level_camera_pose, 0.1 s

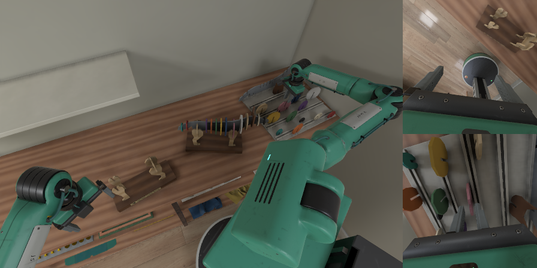R 446 878 805, 0 100 0, -40 0 92, 22. L -335 614 148, 1 100 0, 62 0 78, 110. Base. Camera 994, -3 83 55, 100 4 0
R612719451500600500460500592022 L416653287501600500562500578110 B500500500

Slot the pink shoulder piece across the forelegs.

R612720451
